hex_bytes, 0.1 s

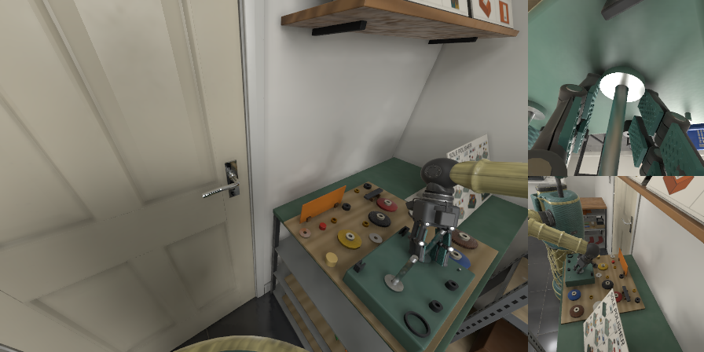R 464 461 293, -14 84 -52, 97 0 -26, 41. Camera 561, 0 56 83, 100 0 0

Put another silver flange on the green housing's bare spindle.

800800800800800800809
